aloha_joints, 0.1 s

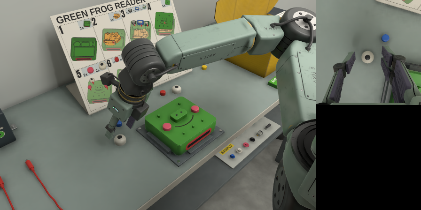R joints 50 107 -77 129 -89 79 65, 649 143 58, 37 13 -92, 32 -95 0, 54. Torso joints 546. Camera 162 342 555, 64 -42 -64, -56 -83 -1
[0.869, 1.871, -1.342, 2.257, -1.554, 1.371, 1.134, 0.45, 0.546]

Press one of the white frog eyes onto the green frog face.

[0.749, 1.873, -1.410, 2.049, -1.336, 1.496, 1.003, 0.45, 0.546]
